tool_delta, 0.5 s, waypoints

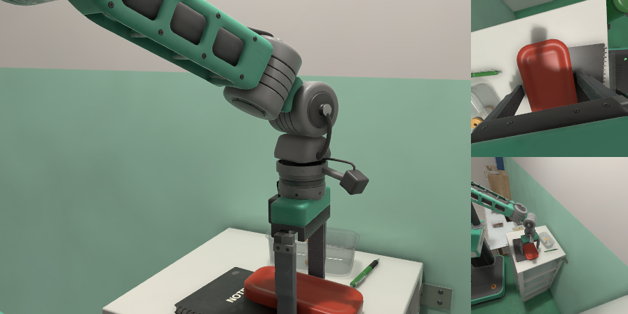R 97 334 669, 4 100 -1, -46 1 -89, 110. Camera 364, 0 20 98, 100 0 0

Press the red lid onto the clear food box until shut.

R500500500500500500460
